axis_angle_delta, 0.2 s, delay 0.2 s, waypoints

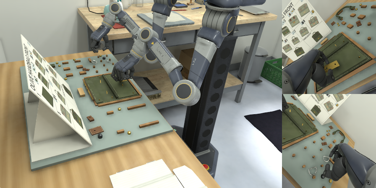R 420 -268 73, 0 0 -100, 97 26 0, 15, tips 17 26 107, 18 68 108, 6 44 74, -10 40 67, -21 39 60. L 398 14 44, -1 1 -100, -100 2 1, 10, tips 18 -29 107, 18 -63 108, 6 -45 63, -10 -43 57, -22 -42 52. Base. Camera 759 961 640, -36 -75 -55, -91 41 4

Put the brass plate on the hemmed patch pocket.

right position: -0.1 0.1 0.0; rotation: -0.40 0.05 -0.91 0.6; gripper: 1.6; thumb: 0.0 0.0 0.0; index: 0.1 -0.1 0.0; middle: 0.0 0.0 0.0; ring: 0.0 0.0 -0.1; little: 0.0 0.0 0.0
left position: 0.1 -0.6 -0.5; rotation: -0.37 -0.33 0.87 1.1; gripper: 0.0; thumb: 0.0 -0.8 -0.4; index: 0.2 0.9 -0.4; middle: 0.0 0.0 0.0; ring: 0.1 0.0 0.1; little: 0.0 0.0 0.0
base: 0.0 0.0 0.0
